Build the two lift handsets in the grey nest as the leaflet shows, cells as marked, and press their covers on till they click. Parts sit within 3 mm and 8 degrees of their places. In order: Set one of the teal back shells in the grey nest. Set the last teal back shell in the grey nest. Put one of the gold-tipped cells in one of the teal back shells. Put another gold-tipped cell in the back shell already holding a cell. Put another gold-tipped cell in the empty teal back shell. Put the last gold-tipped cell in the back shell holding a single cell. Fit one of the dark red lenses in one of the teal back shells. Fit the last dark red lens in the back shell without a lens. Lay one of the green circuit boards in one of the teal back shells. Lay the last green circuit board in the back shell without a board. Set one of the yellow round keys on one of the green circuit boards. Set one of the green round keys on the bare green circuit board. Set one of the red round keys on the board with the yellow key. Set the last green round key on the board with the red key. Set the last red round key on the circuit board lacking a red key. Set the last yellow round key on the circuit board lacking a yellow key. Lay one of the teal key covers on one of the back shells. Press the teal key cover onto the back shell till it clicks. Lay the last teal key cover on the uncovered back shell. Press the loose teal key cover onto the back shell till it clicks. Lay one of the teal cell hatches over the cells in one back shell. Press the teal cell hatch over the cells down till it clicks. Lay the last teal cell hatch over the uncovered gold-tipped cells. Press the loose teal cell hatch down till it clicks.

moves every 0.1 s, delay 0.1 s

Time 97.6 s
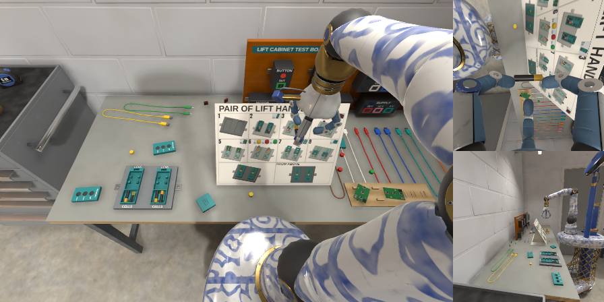C555 R550608340501600501558499582044t500467633i528516633m478513630e547530260

R449523500
R449525497500499501500
R449525495
R449525494501499501500
R449525494
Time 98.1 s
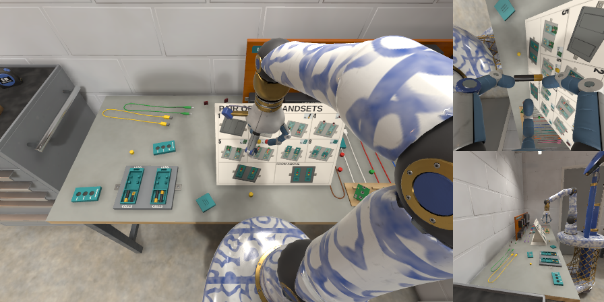C555 R525619340501600500556499583044t500467633i528516633m478513630e542529265

R449525493500499501500
R449525493500499501500
R449525494500498501500
R449525494
R448525494
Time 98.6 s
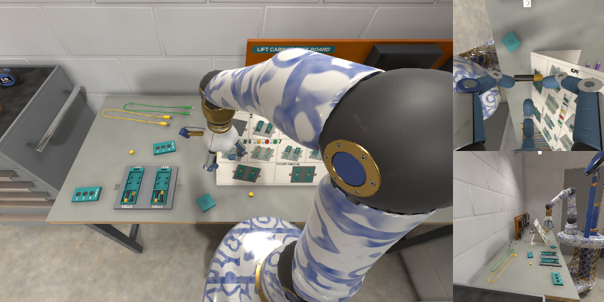C555 R496633336501600501554499584044t500467633i528516633m478513630e531530273

R449525494e465509514
R449525493500499501500
R449525493
R449526494501499501500
R448526494
